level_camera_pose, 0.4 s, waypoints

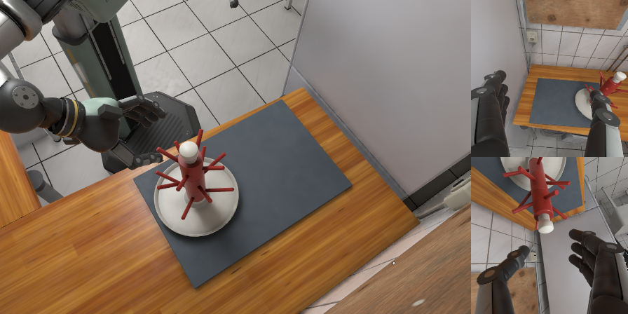R -134 593 325, 68 71 19, -17 -11 98, 66, tips 0 -41 145, 23 39 147, 0 42 147, -23 39 146. L 77 533 671, 52 42 -75, -83 1 -56, 126, tips 0 76 145, 23 -74 147, 0 -74 147, -23 -74 147. Base. Camera 1846, 3 90 43, 100 -4 0
R467648331568571519483489598066t500500500i500500500m500500500r500500500 L519633418552542425417501444126t500500500i500500500m500500500r500500500 B500500500

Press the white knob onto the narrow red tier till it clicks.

R470655332566573517483492598065t500499500i500502500m500498500r500501500
